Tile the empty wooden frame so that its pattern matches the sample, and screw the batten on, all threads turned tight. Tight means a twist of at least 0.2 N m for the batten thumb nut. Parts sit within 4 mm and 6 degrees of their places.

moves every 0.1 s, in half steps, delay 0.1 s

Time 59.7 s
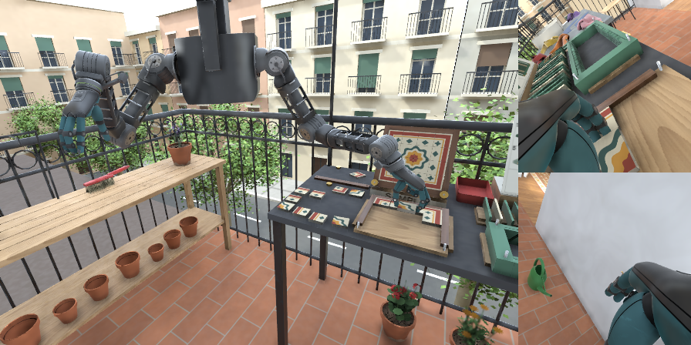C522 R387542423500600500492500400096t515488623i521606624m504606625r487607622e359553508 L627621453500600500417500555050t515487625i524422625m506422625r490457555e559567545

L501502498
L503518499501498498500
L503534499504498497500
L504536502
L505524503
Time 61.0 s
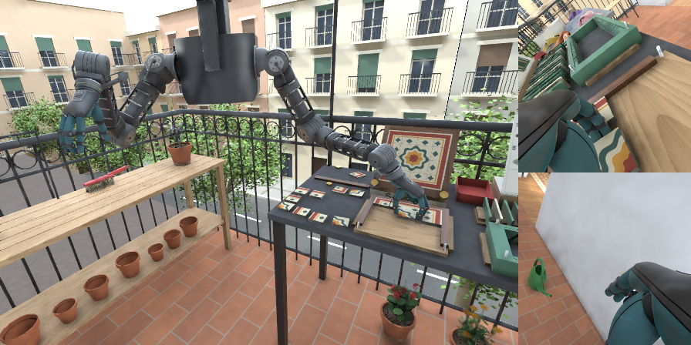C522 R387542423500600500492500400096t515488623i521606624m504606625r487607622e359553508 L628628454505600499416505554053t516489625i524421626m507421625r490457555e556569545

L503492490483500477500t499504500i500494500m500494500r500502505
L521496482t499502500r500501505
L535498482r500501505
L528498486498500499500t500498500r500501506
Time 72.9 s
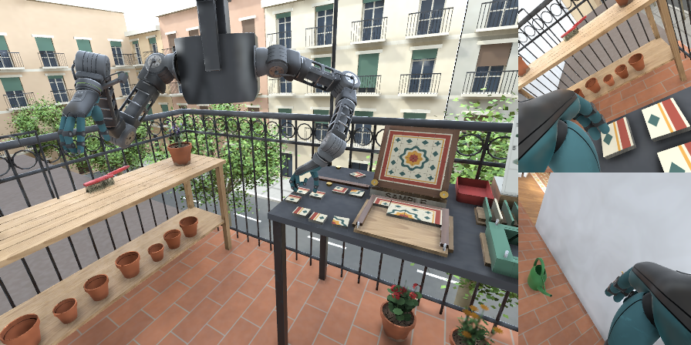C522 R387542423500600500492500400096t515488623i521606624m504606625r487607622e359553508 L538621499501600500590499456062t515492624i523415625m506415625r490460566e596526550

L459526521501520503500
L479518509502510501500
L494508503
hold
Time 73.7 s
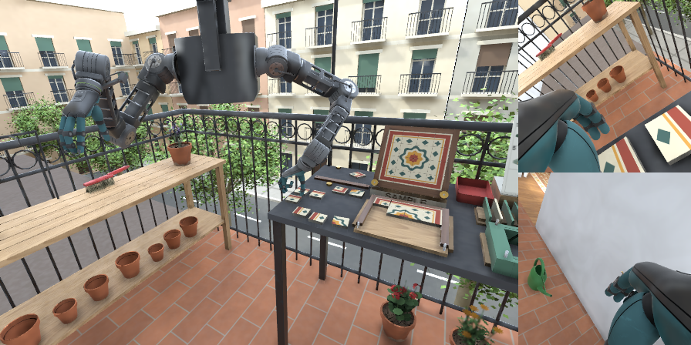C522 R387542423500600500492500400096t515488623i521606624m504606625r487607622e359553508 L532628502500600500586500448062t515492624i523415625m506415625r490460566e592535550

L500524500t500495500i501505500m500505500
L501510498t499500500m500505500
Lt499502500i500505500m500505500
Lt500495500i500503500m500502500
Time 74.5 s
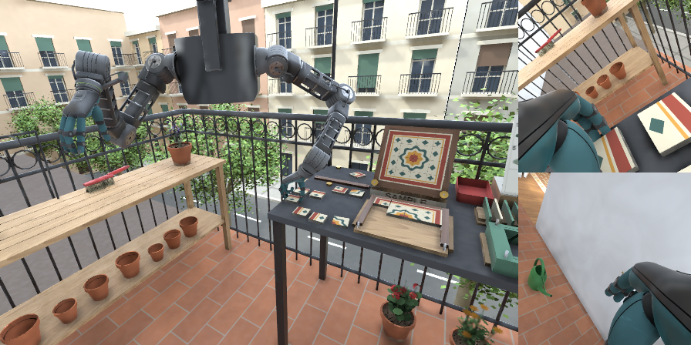C522 R387542423500600500492500400096t515488623i521606624m504606625r487607622e359553508 L533632502500600500586500449050t516486624i524421625m507421625r490460563e591537550

L499484502500498500500t501471494i499516498m499515497r500500497
L504466497500496500500t501475495i499514498m500513497r500500497
L515454492500492500500t501478496i499511499m500510498r500499497
L535452481500480500500t501482497i499509499m500509498r500499497
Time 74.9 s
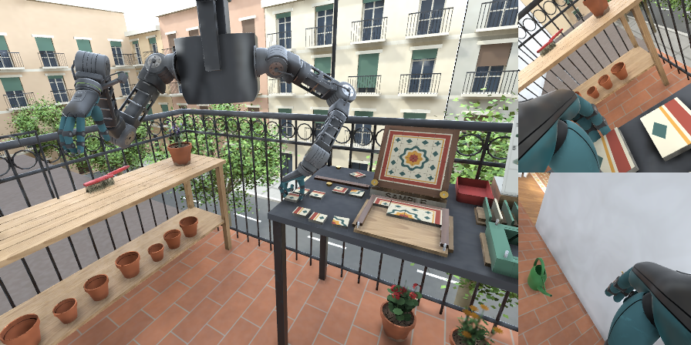C522 R387542423500600500492500400096t515488623i521606624m504606625r487607622e359553508 L533628502500600500587500451049t515486624i524422625m506422625r490460560e593531550

L556456469500466500500t501484498i499508499m500507499
L580468457500452500500t501486498i499507499r500499498e513458527
L596482447500444500500t501487498
L605494445500438500500t501486498i500508499r500499499
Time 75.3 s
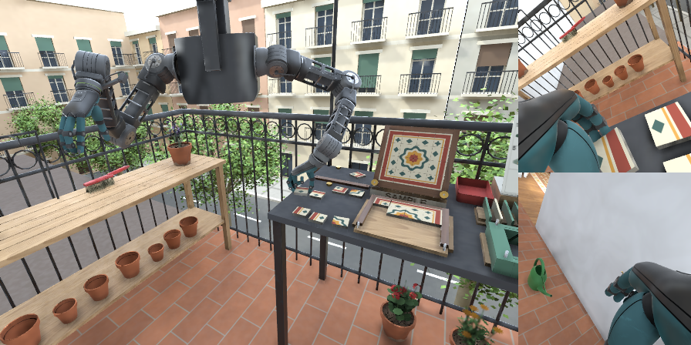C522 R387542423500600500492500400096t515488623i521606624m504606625r487607622e359553508 L546620495500600500597500476050t515486624i523421625m506421626r490458556e596523555

L606498443500436500500t501484498m500508498
L606500443500436500500t501483498i499509499e489514524
L606500442500438500500t501482498m499509498r500499500e492514511
L606500442501438498500e494514503
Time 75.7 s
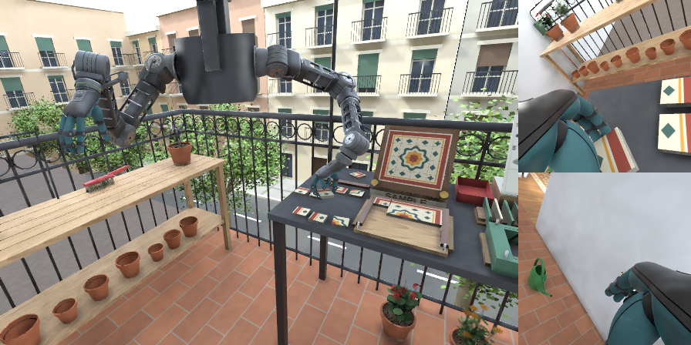C522 R387542423500600500492500400096t515488623i521606624m504606625r487607622e359553508 L568619483499600500598501521050t515487624i524422625m507421625r490457556e594526560

L605500441501436498500e495514497
L604500442499436497500e496514491
L603500444498438499500e499512486
L593502450498446499500
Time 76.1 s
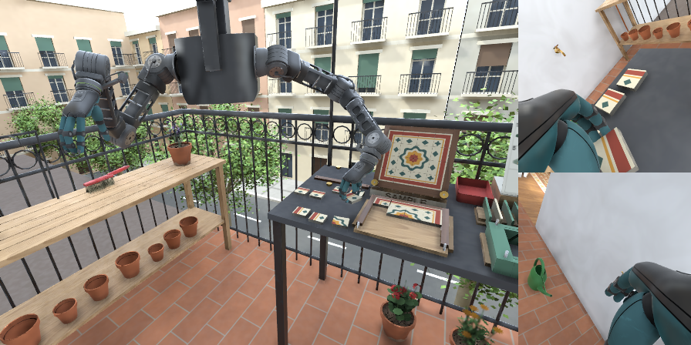C522 R387542423500600500492500400096t515488623i521606624m504606625r487607622e359553508 L590619471499600500578500562050t515487625i523422625m506422625r490457556e593529559

L579504459499454497500
L556506469501466498500
L535508481501478498500
L516506491
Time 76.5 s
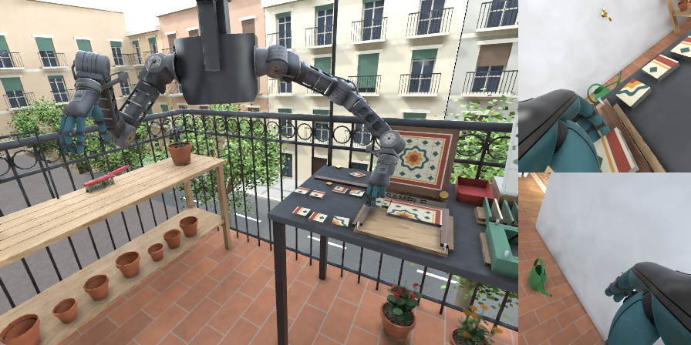C522 R387542423500600500492500400096t515488623i521606624m504606625r487607622e359553508 L605620464499600500557500582050t515487625i523422625m506422625r490457556e593531555

hold
L500500500498500499500
hold
hold
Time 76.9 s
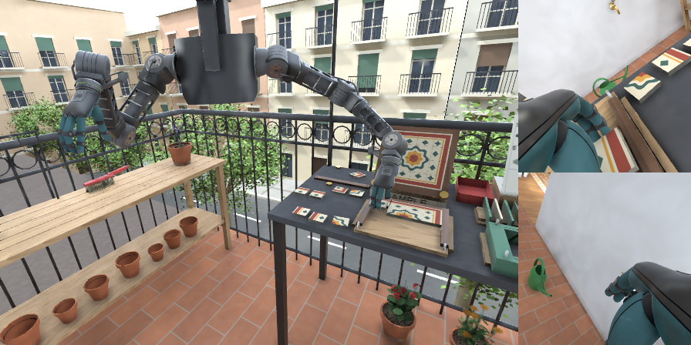C522 R387542423500600500492500400096t515488623i521606624m504606625r487607622e359553508 L606621463500600500554500584050t515487625i523422625m506422625r490457556e593531555

L501514498509500512500
L504526497514500524500
L506524494513500523500
L505520496509500514500
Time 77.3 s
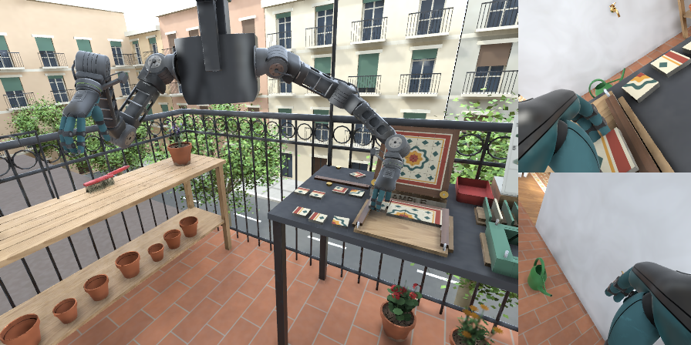C522 R387542423500600500492500400096t515488623i521606624m504606625r487607622e359553508 L606624463490599506554501584050t515487625i523422625m506422625r490457556e592535547

L506512497
L510504494
L506506497491500486500
L496512503484500475500e504486543
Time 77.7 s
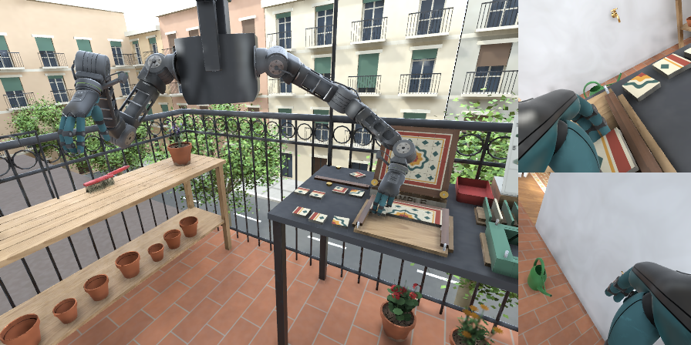C522 R387542423500600500492500400096t515488623i521606624m504606625r487607622e359553508 L607627462488599507555501584050t517487625i523422625m506422625r490457556e591537545

L494512506484500475500t498482497m500508498
L496506503491500486500t499487498i500507499m500506498
L496500500499500493500t500496500i500502500m500502500
L494496499506500494500t502501500i500499500m500499500
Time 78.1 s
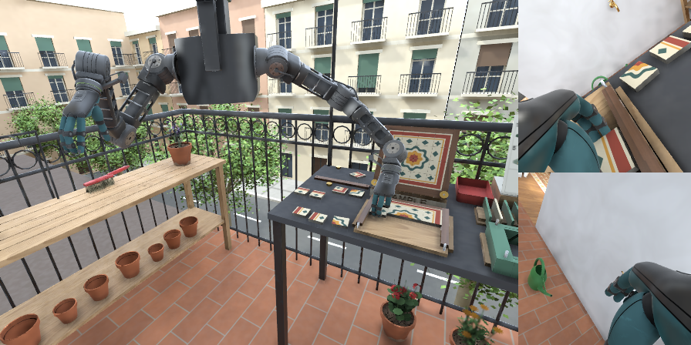C522 R387542423500600500492500400096t515488623i521606624m504606625r487607622e359553508 L607629462500600500554500584051t515487624i524422625m506422625r490457556e592535551

L495490497521498486500t502503500i500496500m500497500
L497486496533498481500t501504500i500495500m500495500
L506488506526498485500t499505500i500494500m500494500r500502504
L514494524t499502500i500497500m500496500r500503506
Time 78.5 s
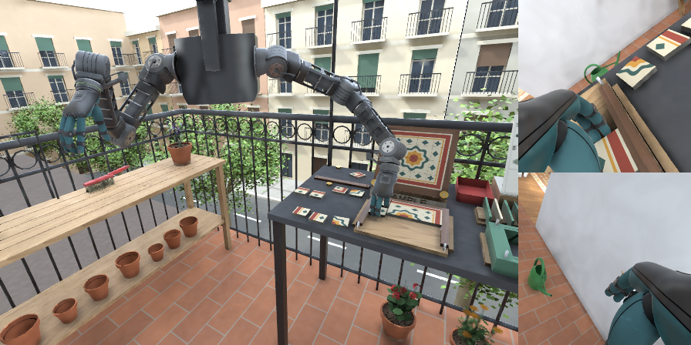C522 R387542423500600500492500400096t515488623i521606624m504606625r487607622e359553508 L606626462510598515553482583059t517491625i524417626m506417625r490457556e597525545

L516502534t499500500r500503507
L514502528t499499500r500501505
L509500512r500500504
hold
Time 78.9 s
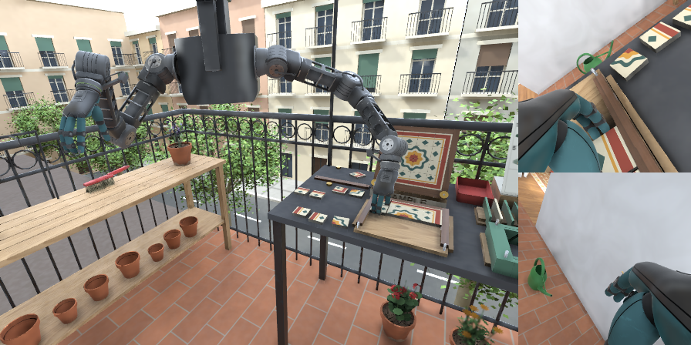C522 R387542423500600500492500400096t515488623i521606624m504606625r487607622e359553508 L610626468511598518552479583063t516492625i524414625m506414625r490460564e597524548

Lm500501500
hold
L500498500
L496494495i500501500
L493488492500502500500m500502500
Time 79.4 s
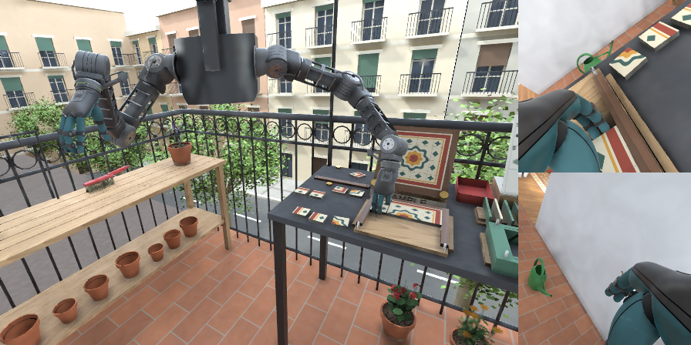C522 R387542423500600500492500400096t515488623i521606624m504606625r487607622e359553508 L609626468511598518552479583063t515492625i524414625m506414625r490460566e597523548

L488474496499510502500m500501500e506478501
L484464509496520503500
L470470527493542505500
L455484542490562510500
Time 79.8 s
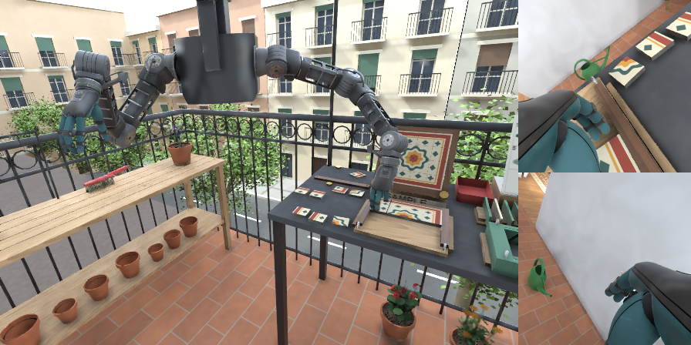C522 R387542423500600500492500400096t515488623i521606624m504606625r487607622e359553508 L607620468512598515561481577062t515492625i524415625m506415625r490460566e598520551

L444494549490578515500
L440498552491586518500e494516506
L440500552494588520500e500504491
L440500552497588519500e504498480
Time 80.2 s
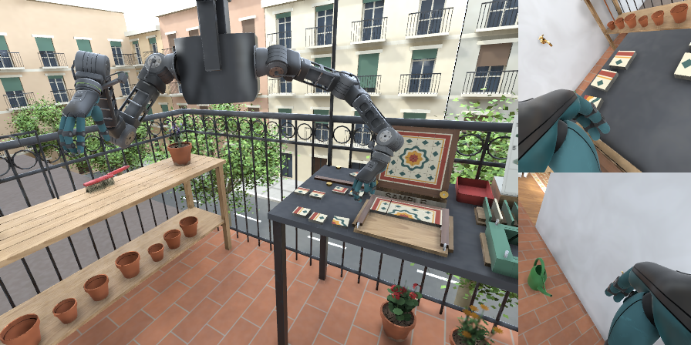C522 R387542423500600500492500400096t515488623i521606624m504606625r487607622e359553508 L595619478506600502594493533062t515492625i524415625m506415625r490460566e596524554

L440500552499590511500e508492473
L438500551500590504500e511480472
L438500551502588501500e513474468
L438500553502588501500e512472465
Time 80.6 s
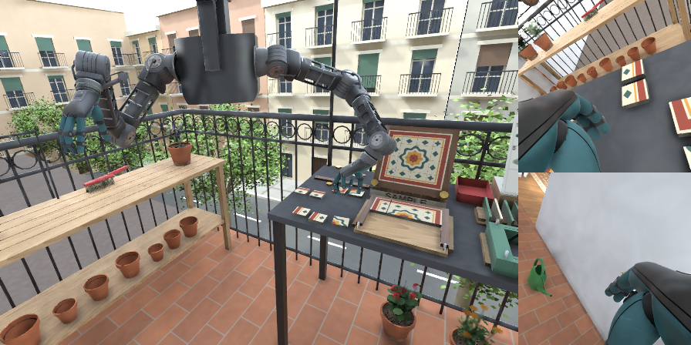C522 R387542423500600500492500400096t515488623i521606624m504606625r487607622e359553508 L582619488500600499596500471062t515492625i524415625m506415625r490460566e598520549

L438500553502588501500
L438500553502588501500
L439500554500588500500
L440498552500588500500
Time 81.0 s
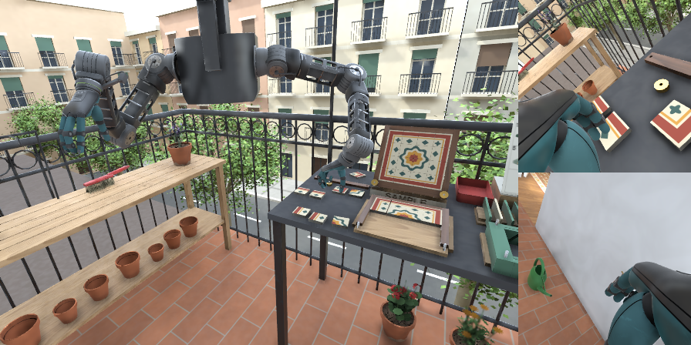C522 R387542423500600500492500400096t515488623i521606624m504606625r487607622e359553508 L569619499500600500560500420062t515492625i524415625m506415625r490460566e600516542

L440498552500588500500
L438500551500586500500
L438500553501586498500
L438500551501586498500
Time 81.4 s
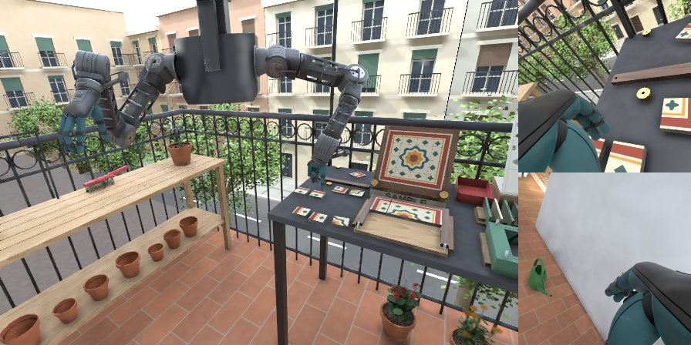C522 R387542423500600500492500400096t515488623i521606624m504606625r487607622e359553508 L555619511500600500493500400062t515492625i524415625m506415625r490460566e598521541

L444506545500578500500
L452512538500564500500
L467522528500546500500
L480528516500530500500
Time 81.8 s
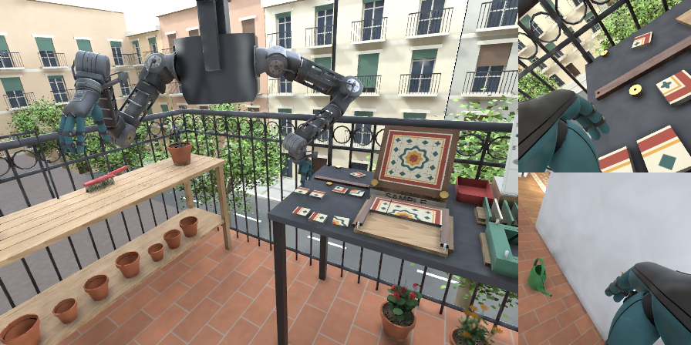C522 R387542423500600500492500400096t515488623i521606624m504606625r487607622e359553508 L546621519500600500450500413062t515492625i524415625m506415625r490460566e594532543

L491520509500514500500
hold
hold
hold
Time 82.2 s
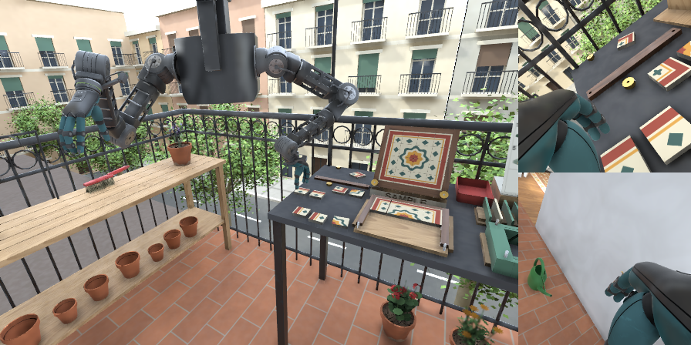C522 R387542423500600500492500400096t515488623i521606624m504606625r487607622e359553508 L544624520500600500442500419062t515492625i524415625m506415625r490460566e592535543

L504528497500498500500
L507552495501496498500
L505548496t500495500i500503500m500503500r500500499
L501524498t500496500i500505500m500505500r500500501
